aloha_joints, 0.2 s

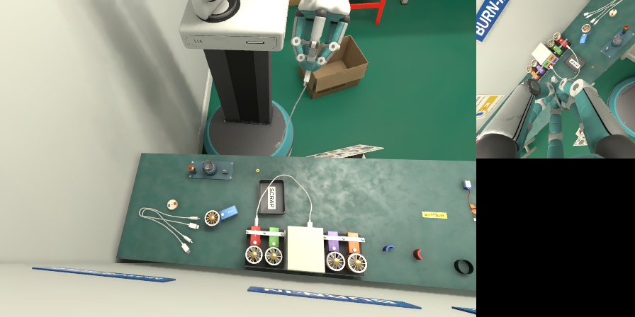R joints -68 -9 132 -55 59 -71, 364 291 1238, 71 -12 -70, -69 12 -72, 2, tips 0 -8 145, 8 -2 146, 6 7 147, -6 8 146, -8 -2 146. Torso joints 783. Base. Camera 775 255 1681, -36 -18 -92, -16 98 -13
[-1.194, -0.153, 2.312, -0.957, 1.032, -1.235, 0.01, 0.000, -0.008, 0.145, 0.008, -0.002, 0.146, 0.006, 0.007, 0.147, -0.006, 0.008, 0.146, -0.008, -0.002, 0.146, 0.783, 0.000, 0.000, 0.000]

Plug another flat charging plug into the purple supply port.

[-1.194, -0.153, 2.312, -0.957, 1.033, -1.235, 0.00, 0.000, -0.002, 0.142, -0.002, 0.001, 0.139, -0.003, -0.004, 0.139, 0.000, 0.000, 0.140, 0.004, 0.001, 0.139, 0.783, 0.000, 0.000, 0.000]
